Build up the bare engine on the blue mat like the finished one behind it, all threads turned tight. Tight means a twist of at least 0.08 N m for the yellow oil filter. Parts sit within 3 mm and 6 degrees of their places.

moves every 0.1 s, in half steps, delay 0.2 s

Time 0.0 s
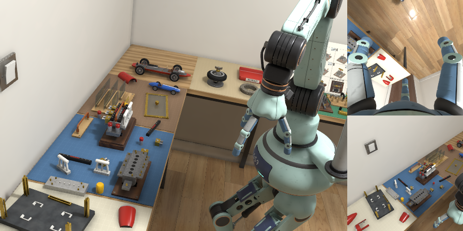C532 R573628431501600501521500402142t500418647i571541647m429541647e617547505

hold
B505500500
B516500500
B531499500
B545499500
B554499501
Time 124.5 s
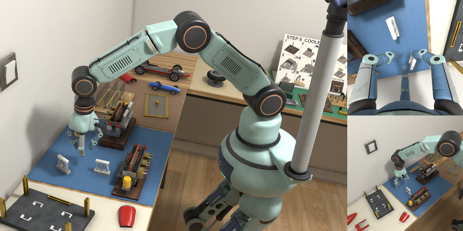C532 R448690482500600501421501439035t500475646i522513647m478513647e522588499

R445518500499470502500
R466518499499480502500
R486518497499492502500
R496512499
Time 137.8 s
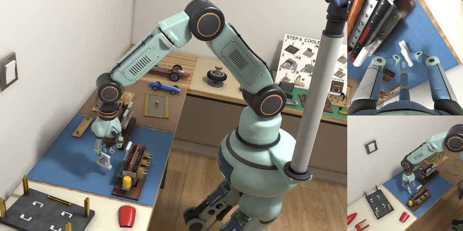C532 R470692484500600500400500498007t500490645i514509647m493501643e534572500

R516482491500538500500
R518482491500538500500
R518484491500538500500
R518486491498536499500
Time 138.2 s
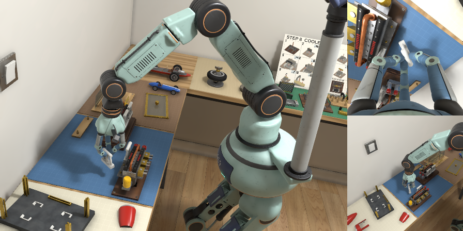C532 R473688483500600500403500526007t500490645i514509647m493501643e538568500

R518488490498536499500
R520488490501538498500
R520488490501538498500i485488491m508501496
R518486490500536500500
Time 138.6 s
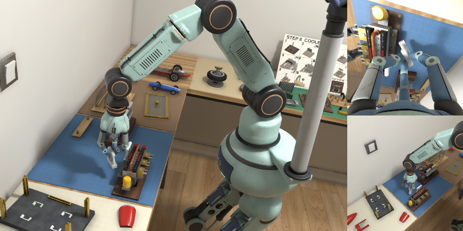C532 R477686480500600500415500552007t500490645i514509647m493501643e541566500

R518486490500536500500
R520488490500538500500
R520488490500538500500
R518490490498536499500
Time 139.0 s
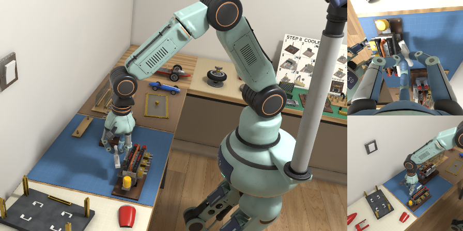C532 R482683478500600500432500573007t500490645i515509648m493501643e545563499

R516496491498532499500
R513500494500526500500
R508506496500514500500
R503510499500506500500
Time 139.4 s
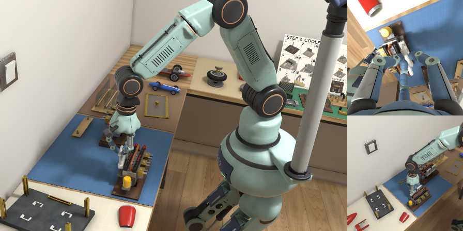C532 R485682476500600500452500588007t500490645i515509648m493501643e547561499

R500510500
R500506500
R500502500500500500500
Ri485487491m508502497
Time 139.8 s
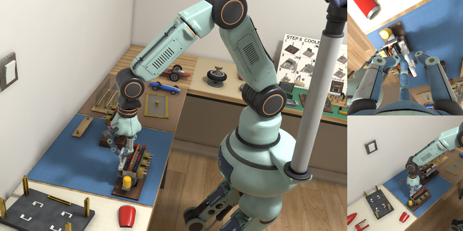C532 R485684476500600500454500589007t500490645i515509648m493501643e547562499

hold
hold
R504500499501502504500
R507502498501506509500
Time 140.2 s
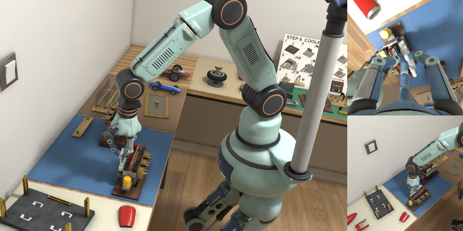C532 R485684476500600500454500589007t500490645i515508648m493502643e546562499

R510502497500508511500
R509504499500508511500
R504506499
R503510499501502504500
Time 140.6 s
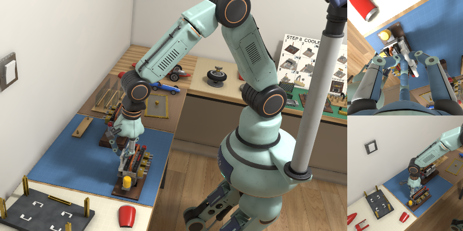C532 R487684476493600501459496591007t500490645i515508648m493502643e549560499

R501512498
R500510500
R500508500
R500508500
